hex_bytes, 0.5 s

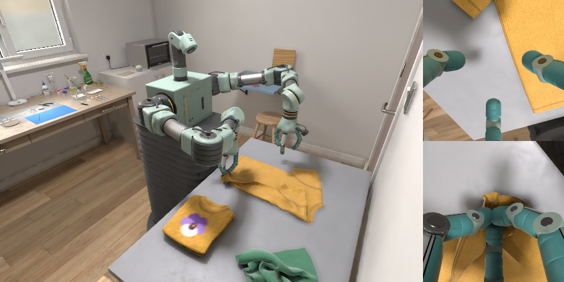R 42 654 869, -14 97 -21, 32 25 91, 0, tips 0 -8 144, 7 1 142, -7 5 143. L 317 593 960, -1 100 0, -49 0 -87, 63, tips 0 40 146, 34 -20 146, -34 -20 146. Base. Camera 1483, -1 50 87, 100 2 0

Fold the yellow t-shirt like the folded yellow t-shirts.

80A8F28149F48867FEE56800800800800800800800800800BBC7758A67F181175FBED80078C7E877684D7DC88584F7E2800800800
